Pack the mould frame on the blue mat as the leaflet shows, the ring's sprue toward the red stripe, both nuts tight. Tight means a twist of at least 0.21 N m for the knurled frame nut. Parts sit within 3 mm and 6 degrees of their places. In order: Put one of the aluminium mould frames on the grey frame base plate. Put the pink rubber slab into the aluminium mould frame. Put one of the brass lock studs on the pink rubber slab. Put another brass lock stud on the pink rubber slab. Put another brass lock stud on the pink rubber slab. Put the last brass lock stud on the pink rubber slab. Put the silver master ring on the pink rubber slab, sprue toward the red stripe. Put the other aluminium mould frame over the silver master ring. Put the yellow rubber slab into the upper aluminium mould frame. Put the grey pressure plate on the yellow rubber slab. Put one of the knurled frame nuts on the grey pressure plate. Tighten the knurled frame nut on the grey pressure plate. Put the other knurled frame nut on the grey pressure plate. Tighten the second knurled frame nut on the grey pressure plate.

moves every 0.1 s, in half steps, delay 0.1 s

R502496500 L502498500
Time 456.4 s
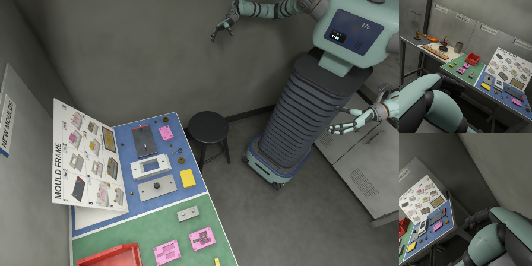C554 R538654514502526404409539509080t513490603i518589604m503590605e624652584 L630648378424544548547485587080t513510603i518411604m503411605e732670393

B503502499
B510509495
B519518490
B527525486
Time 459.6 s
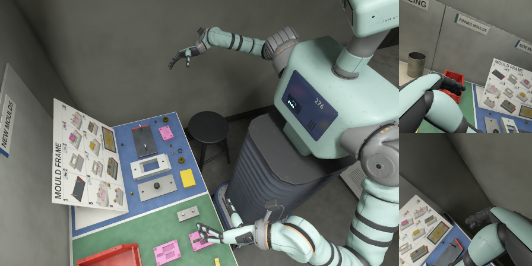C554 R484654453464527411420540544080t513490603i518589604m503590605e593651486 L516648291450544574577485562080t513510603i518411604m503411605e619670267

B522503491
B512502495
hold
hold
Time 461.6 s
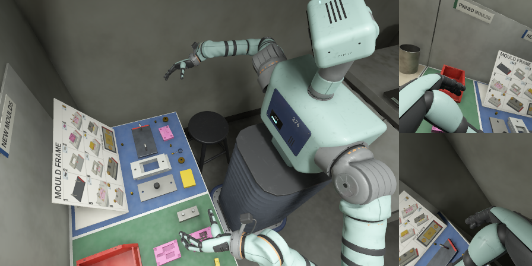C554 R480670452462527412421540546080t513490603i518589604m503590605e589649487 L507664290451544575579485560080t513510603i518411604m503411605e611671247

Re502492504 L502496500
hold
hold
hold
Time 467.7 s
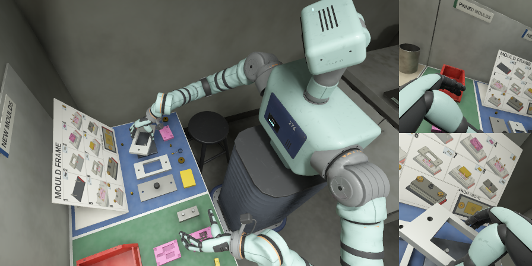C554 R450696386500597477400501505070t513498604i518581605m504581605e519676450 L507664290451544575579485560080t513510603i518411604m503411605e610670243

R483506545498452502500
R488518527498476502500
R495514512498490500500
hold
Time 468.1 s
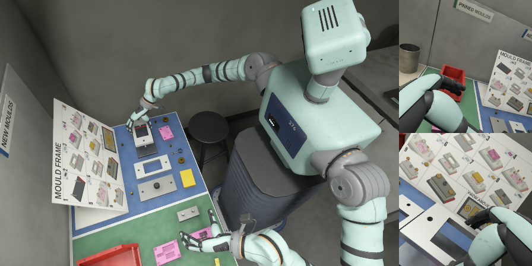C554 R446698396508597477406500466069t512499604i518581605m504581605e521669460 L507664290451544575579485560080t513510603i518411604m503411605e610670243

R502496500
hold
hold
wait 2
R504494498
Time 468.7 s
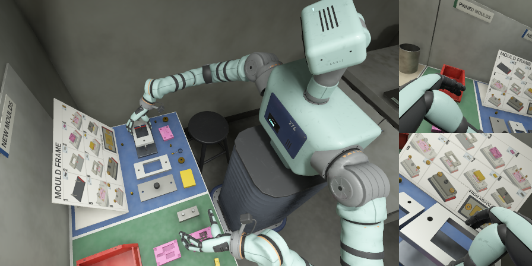C554 R446699396509597477406500465070t512499604i518581605m504581605e521669460 L507664290451544575579485560080t513510603i518411604m503411605e610670243

R504494496
hold
R502496500t503536496i499475499
hold
hold
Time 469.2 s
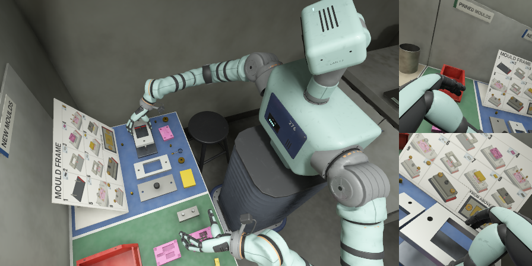C554 R446699396509597477406500465070t513498604i518581605m504581605e521670460 L507664290451544575579485560080t513510603i518411604m503411605e610670243

R502500502
R502504502500502500500
R502506502
R502506500
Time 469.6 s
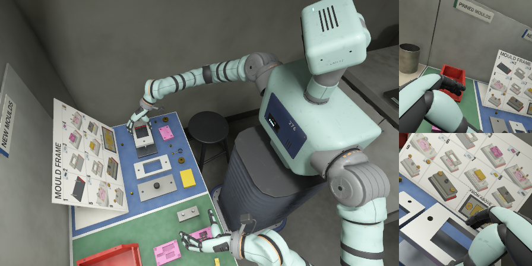C554 R446700396509597477406500466069t513498604i518581605m503581605e521670460 L507664290451544575579485560080t513510603i518411604m503411605e610670243

R502504500
R502504500
R502506500
R502506500
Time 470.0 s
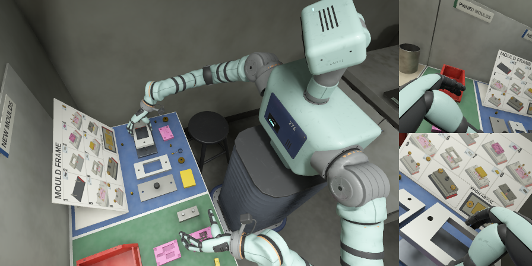C554 R446702396509597477406500466069t513498604i518581605m503581605e522671460 L507664290451544575579485560080t513510603i518411604m503411605e610670243

R502506500
R502506502
R502506502
R502506500
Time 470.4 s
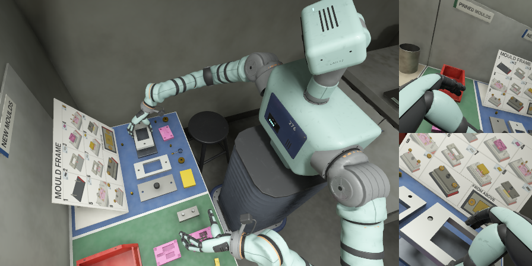C554 R446704396509597477406500466069t513498604i518581605m503581605e522672459 L507664290451544575579485560080t513510603i518411604m503411605e610670243

R502506500
R502506500
R502506500
R502506500
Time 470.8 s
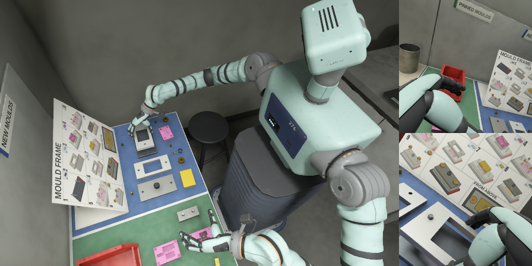C554 R446707396509597477406500466069t513498604i518581605m503581605e523673459 L507664290451544575579485560080t513510603i518411604m503411605e610670243

R502496500
hold
hold
hold
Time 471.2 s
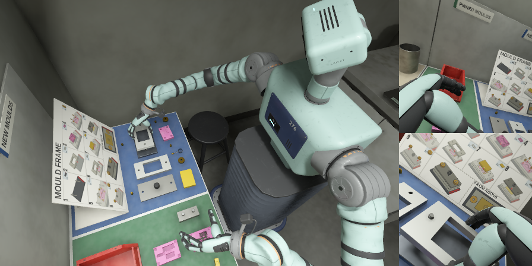C554 R446707396509597477406500466069t513498604i518581605m503581605e523673459 L507664290451544575579485560080t513510603i518411604m503411605e610670243

hold
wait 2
R502492500504500500500
R502488500510500503500
R502488498510498505500
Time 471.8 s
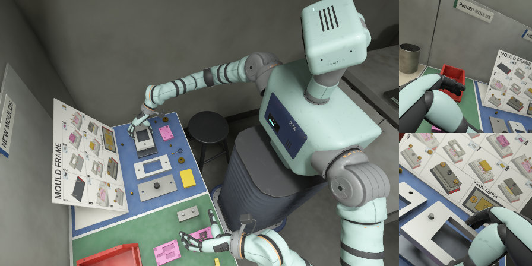C554 R446707396509597478406501466069t513499604i518581605m503581605e522673459 L507664290451544575579485560080t513510603i518411604m503411605e610670243

R502492498508498505500
R502498500
R502502500
R502506500
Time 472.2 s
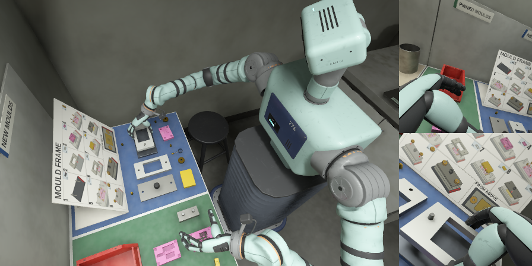C554 R446706396506598483406500465069t513499604i518581605m503581605e522672458 L507664290451544575579485560080t513510603i518411604m503411605e610670243

R502506500
R502506500
R502506500
R502506500
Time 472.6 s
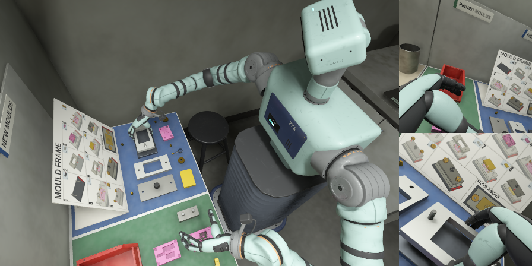C554 R446709396507598483406500465069t513499604i518581605m503581605e522673458 L507664290451544575579485560080t513510603i518411604m503411605e610670243

R502504500
R502506500
R502506500
R502506500
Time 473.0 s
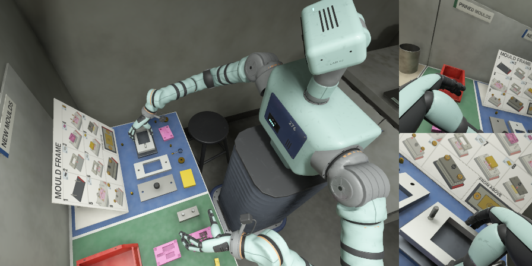C554 R446711396506598483406500465069t513499604i518581605m503581605e523674457 L507664290451544575579485560080t513510603i518411604m503411605e610670243

R502506500t501535497i499476500m501488500
R502508500t500517501i499489501m500494500
R502508500t500499500i500501500m499500500
Rm500501500
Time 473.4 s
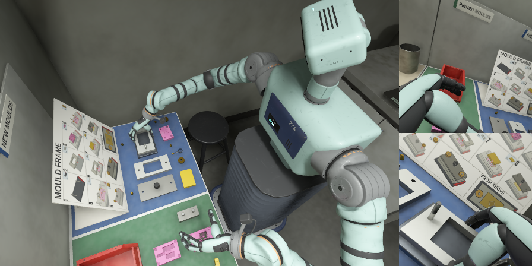C554 R446714396506598483406500465070t513498604i518581605m504581605e523675457 L507664290451544575579485560080t513510603i518411604m503411605e610670243

R502498502t500499500i500502500m500502500
Rt500499500i500502500m500503500
Rt500498500i500503500m500504500
R502498500t500493499i500505500m500508500
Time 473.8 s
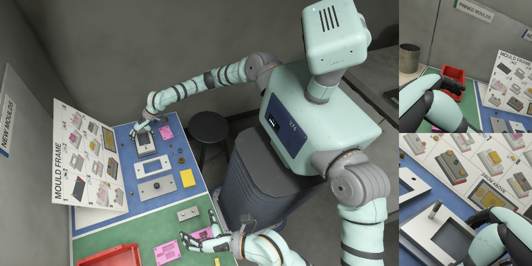C554 R446714396506598483406500465076t513495604i518584605m503583605e523675457 L507664290451544575579485560080t513510603i518411604m503411605e610670243

Rt500494499i500505499
Rt500496499m500504500
hold
Rt500501500m500499500
hold
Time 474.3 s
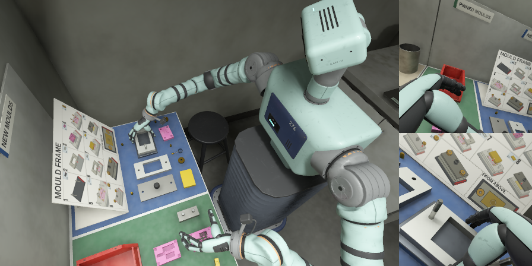C554 R446714396506598483406500465080t513489603i518589604m503590605e524675457 L507664290451544575579485560080t513510603i518411604m503411605e610670243

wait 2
R502484500
R502470500
R502468502
R502472502
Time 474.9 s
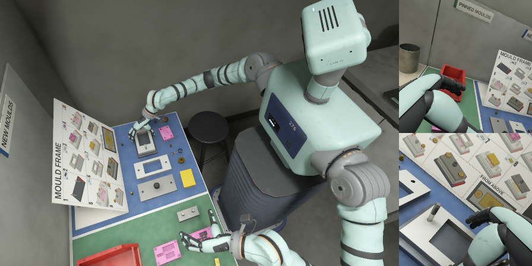C554 R446712396506598483406500465080t513490603i518589604m503589605e523674457 L507664290451544575579485560080t513510603i518411604m503411605e610670243

R500482502
hold
R502496500
hold
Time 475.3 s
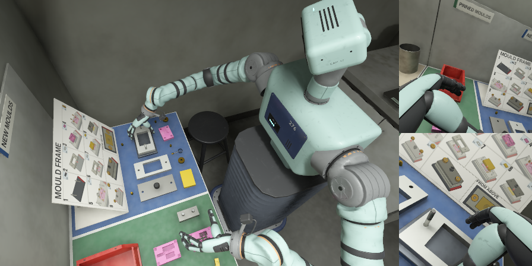C554 R446708397506598483406500465080t513490603i518589604m503589605e522673458 L507664290451544575579485560080t513510603i518411604m503411605e610670243

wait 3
Ri499500500m500492500
Ri498500500m500471494
Ri496500500m501454476
Ri496500500m502458464
Rm503476467
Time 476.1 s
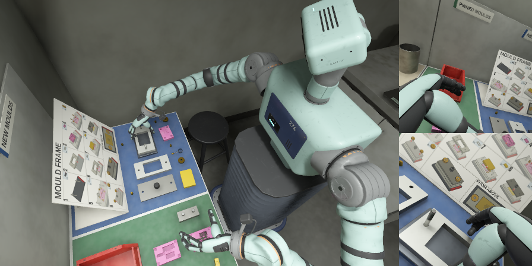C554 R446708397506598483406500465072t513490603i516590604m502561599e522673458 L507664290451544575579485560080t513510603i518411604m503411605e610670243

hold
hold
Rm500499495
hold
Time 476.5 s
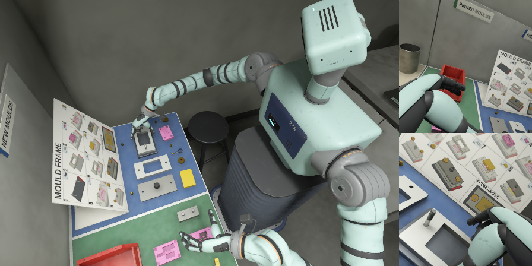C554 R446708397506598483406500465060t513490603i513589604m505537566e522673458 L507664290451544575579485560080t513510603i518411604m503411605e610670243

hold
R515496513492498497500t500508501i500497501
R530496526484496493500t500510502i500492502
R549498543475494488500i500489501
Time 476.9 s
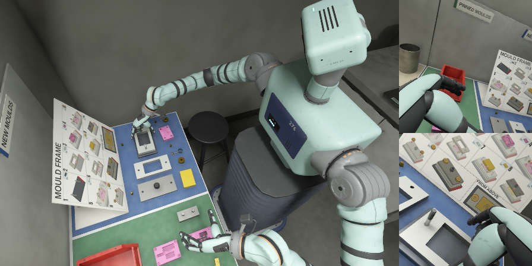C554 R447708397507598481407500464058t513491603i513589604m505537563e523672460 L507664289451544575579485560080t513510603i518411604m503411605e610670243

R565500554465492486500t500506501i500493501e567496552
R568500558463490486500i500496500e571498547
R563498554467492486500i500498500e564498538
R547498541475494488500t500506500i500494500m500500498
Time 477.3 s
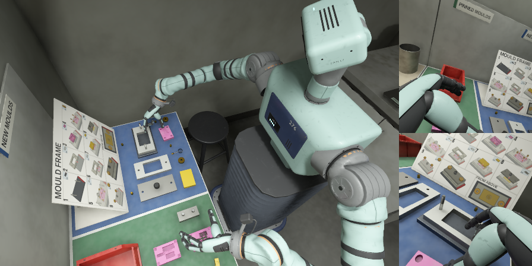C554 R460708407518590460409500459044t513501605i513579606m505537563e537671471 L507664290451544575579485560080t513510603i518411604m503411605e610670243

R532498526483496491500t500499500i500501500m500500499
R517498513490498493500t500503500i500496500
Rt500498500i500501500m500500501
hold
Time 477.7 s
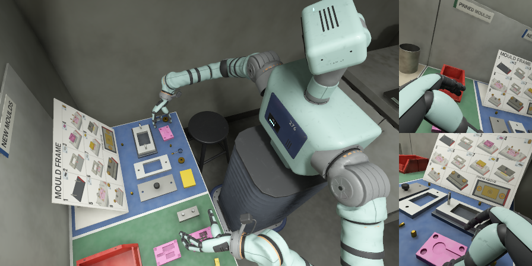C554 R467708414525582448410500456041t513503605i513576606m505537562e544671474 L507664290451544575579485560080t513510603i518411604m503411605e610670243

hold
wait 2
R509516489
R515534477
R516536475
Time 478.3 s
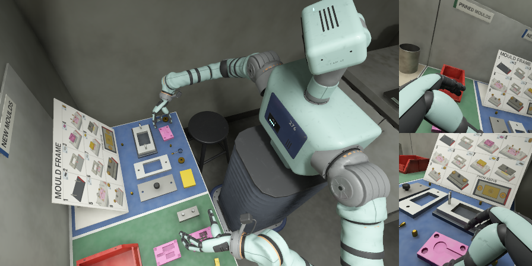C554 R468710413526582448410500456042t513502605i513576606m505537562e545672474 L507664290451544575579485560080t513510603i518411604m503411605e610670243

R513530479i500498500
R509518487t500502500i500496500
R504506494
R502500498i500496500
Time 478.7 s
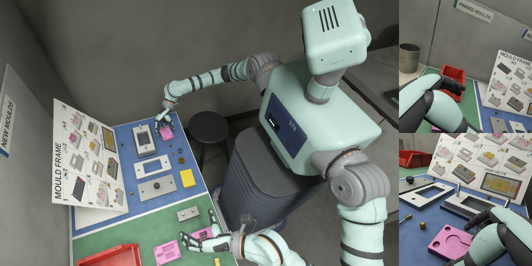C554 R470717408526582448410500456041t513502605i513574606m505537562e546676471 L507664290451544575579485560080t513510603i518411604m503411605e610670243

Rt500502500i500496500
Ri500496500
Ri500496500
Rt500502500i500496500
R502498500i500501500
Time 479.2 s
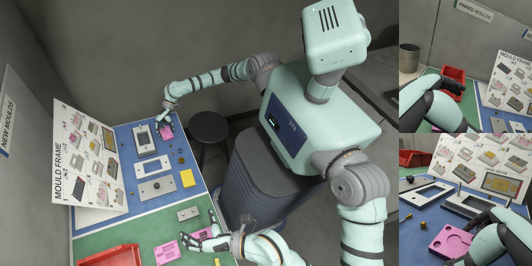C554 R470717408526582448410500456035t513505605i513569606m505537562e546676471 L507664290451544575579485560080t513510603i518411604m503411605e610670243

hold
Rt500498500i500499500
Rt499502500i500494500m500500499
Rt500506500i501490499m500500497
hold
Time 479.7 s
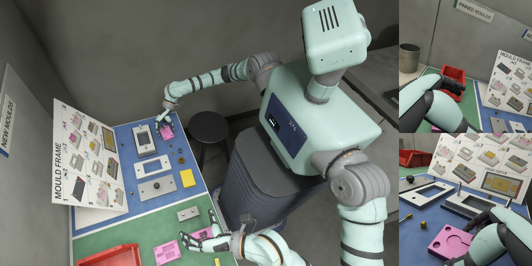C554 R470717408526582448410500456034t513505605i513568606m505537562e546676471 L507664290451544575579485560080t513510603i518411604m503411605e610670243

Rt500508500i500492499m500500497
Rm500500497
Rt500508499
R500490498i501493499m500500497
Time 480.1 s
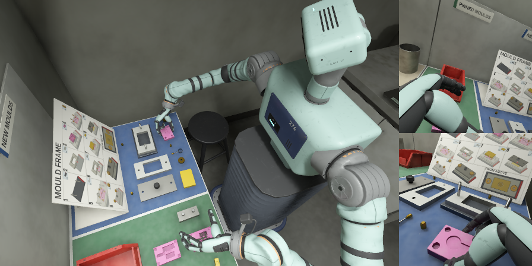C554 R470717408526582448410500456032t513506605i513565605m505537559e546676471 L507664290451544575579485560080t513510603i518411604m503411605e610670243

R494470496
R479452491500502502500
R445450476500508500500m500500498
R416458461500512500500
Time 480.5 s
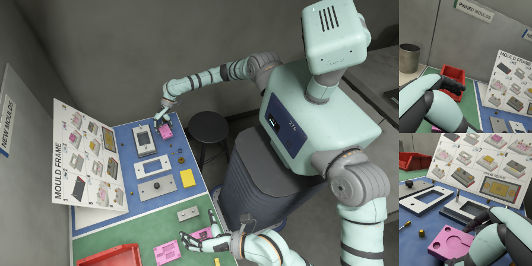C554 R468712407525582448410500457031t513507604i513565605m505537556e544674472 L507664290451544575579485560080t513510603i518411604m503411605e610670243

R405474456500512500500e421504447
R414492460500512500500m500501498
R444510472
R475518486500504502500
